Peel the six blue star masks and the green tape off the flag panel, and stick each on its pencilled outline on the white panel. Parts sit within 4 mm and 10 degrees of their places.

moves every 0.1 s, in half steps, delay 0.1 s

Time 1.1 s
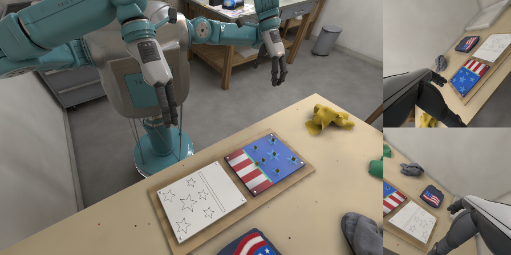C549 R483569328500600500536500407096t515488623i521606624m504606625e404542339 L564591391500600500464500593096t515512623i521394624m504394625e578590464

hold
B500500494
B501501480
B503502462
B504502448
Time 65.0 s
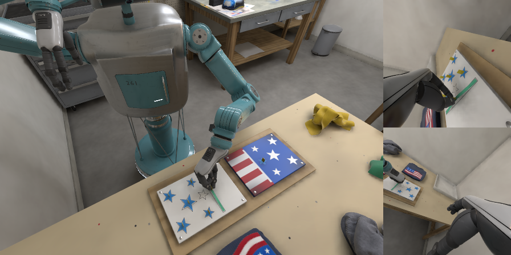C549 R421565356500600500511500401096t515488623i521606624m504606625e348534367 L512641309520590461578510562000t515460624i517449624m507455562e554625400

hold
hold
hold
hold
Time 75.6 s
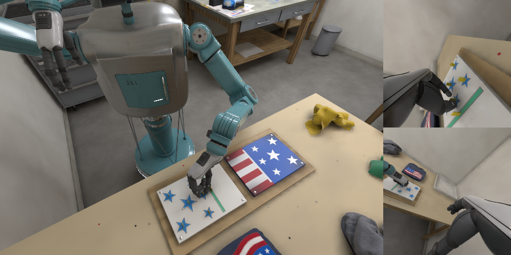C549 R421565356500600500511500401096t515488623i521606624m504606625e348534367 L505642306511589456582517554003t515467624i516440626m506458573e552626398

L502450501m500499501
L505436507m500499501e508482484
L507436513e510482489
L505460512e507488495
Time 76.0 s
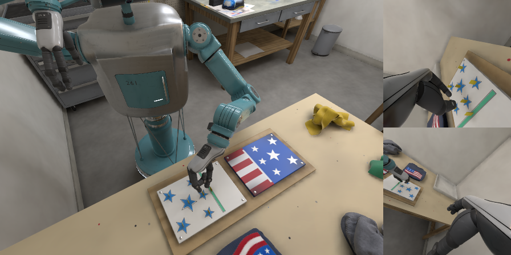C549 R420565356500600500511500401096t515488623i521606624m504606625e348534367 L506632307511589456582517554004t515467624i516440626m506457574e553623396

L502484505
hold
L501500498
L503496504t500502500i500498499
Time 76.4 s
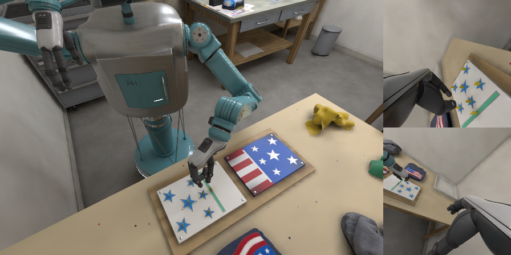C549 R421565356500600500511500401096t515488623i521606624m504606625e348534367 L506628308511589456582517554004t515467624i516440626m506456574e554621395

L512470520t500508500i500492499
L523442539t500512500i500488500
L529426548
L527428548
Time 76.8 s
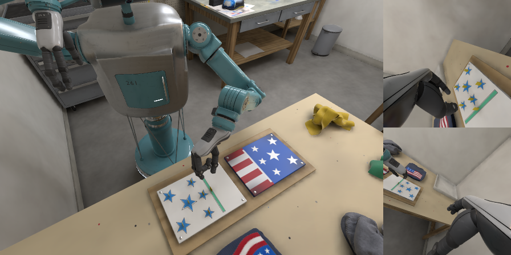C549 R421565356500600500511500401096t515488623i521606624m504606625e348534367 L510620313511589456582517554017t515476624i516431625m506456574e557619396

L517456529i499498500
L506484510
hold
hold
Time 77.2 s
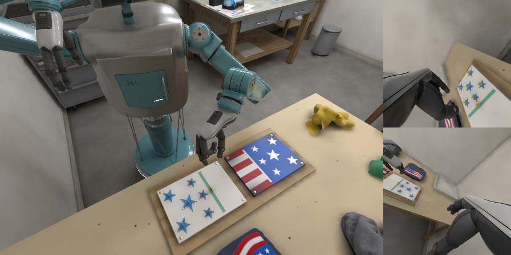C549 R420565356500600500511500401096t515488623i521606624m504606625e348534367 L513612319511589456582517554022t515479624i515428625m506456574e562614398

hold
hold
hold
hold
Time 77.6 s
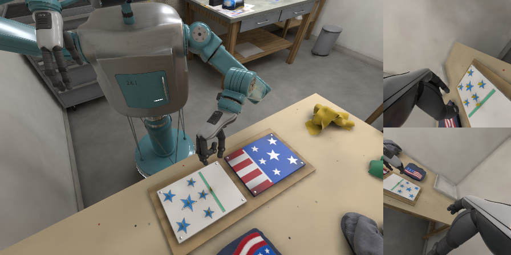C549 R421565356500600500511500401096t515488623i521606624m504606625e348534367 L513612319511589456582517554022t515479624i515428625m506456574e562614398

hold
hold
hold
hold
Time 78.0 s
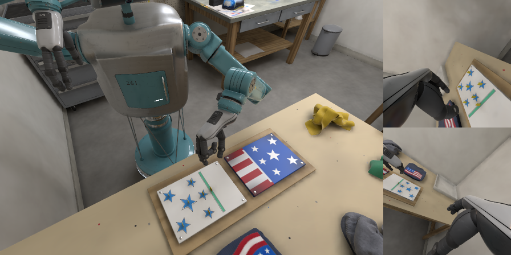C549 R421565356500600500511500401096t515488623i521606624m504606625e348534367 L513612319511589456582517554022t515479624i515428625m506456574e562614398

done
